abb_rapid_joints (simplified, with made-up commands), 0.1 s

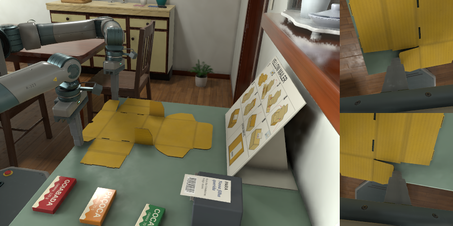R joints 92 43 -84 108 97 -90 66, 576 -190 28, 0 12 -99, -1 -99 -12, 0. L joints 95 39 -87 107 97 -88 68, 580 157 29, 0 -12 -99, -1 -99 12, 0. Torso joints 495. Base. Camera 975 -923 541, -13 88 -45, 99 16 4
T_ROB_R: MoveAbsJ [92.4,43.4,-84.4,108.3,96.9,-90.0,65.6], v10, fine, tool0;
T_ROB_R: g_MoveTo 0.0;
T_ROB_L: MoveAbsJ [94.5,39.5,-87.3,107.2,97.5,-88.0,67.7], v10, fine, tool0;
T_ROB_L: g_MoveTo 0.0;
Set_torso [495.5];
Set_base [0.0,0.0,0.0];

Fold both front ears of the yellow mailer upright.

T_ROB_R: MoveAbsJ [90.9,44.6,-80.5,108.0,101.5,-83.4,64.2], v200, fine, tool0;
T_ROB_R: g_MoveTo 0.3;
T_ROB_L: MoveAbsJ [93.3,40.9,-83.8,106.9,102.1,-81.2,66.0], v150, fine, tool0;
Set_torso [493.9];
